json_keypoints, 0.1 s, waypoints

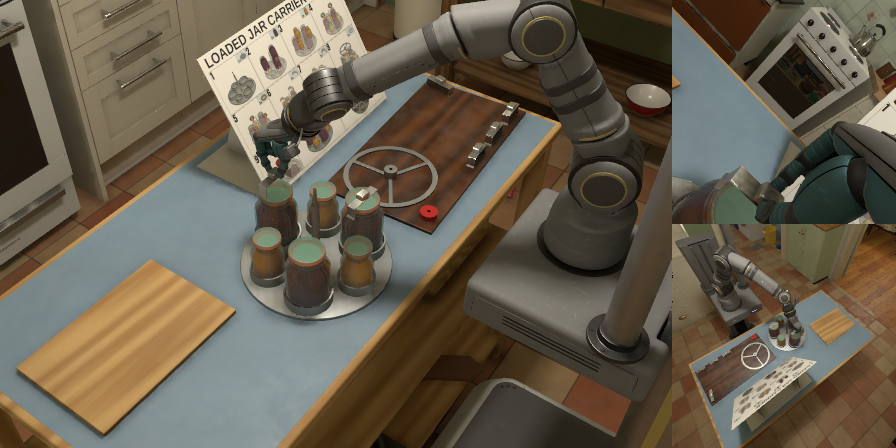R 535 214 968, 0 0 -100, 100 -4 0, 4, tips 13 27 105, 13 50 106, 6 38 53. Base. Camera -148 986 1816, 42 -59 -69, -81 -59 0
{"arm": {"points": [535.3, 213.8, 1088.3, 523.1, 214.4, 968.3, 547.5, 213.5, 968.3], "thumb": [12.9, 26.8, 104.5], "index": [13.0, 50.0, 105.7], "middle": [5.7, 37.6, 53.0]}, "base": [0.0, 0.0, 0.000]}

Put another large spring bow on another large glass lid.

{"arm": {"points": [535.3, 215.4, 1083.9, 525.6, 216.3, 963.9, 545.6, 215.6, 963.9], "thumb": [13.7, 40.4, 99.8], "index": [15.1, 36.5, 100.8], "middle": [5.7, 37.6, 52.8]}, "base": [0.0, -0.5, 0.000]}
